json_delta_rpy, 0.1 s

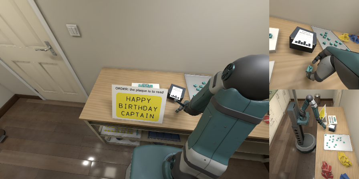R 447 -97 45, 11 28 -95, 74 -66 -11, 20, tips 15 22 124, 15 72 126, 6 43 74. Base. Camera 16 182 747, 63 7 -77, 12 -99 0

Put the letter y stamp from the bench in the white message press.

{"arm": {"position": {"x": 0.0, "y": 0.0, "z": -7.3}, "grip": 0.17, "thumb": {"thumb_x": -0.1, "thumb_y": 3.9, "thumb_z": 1.0}, "index": {"index_x": 0.1, "index_y": -5.8, "index_z": -0.1}}}
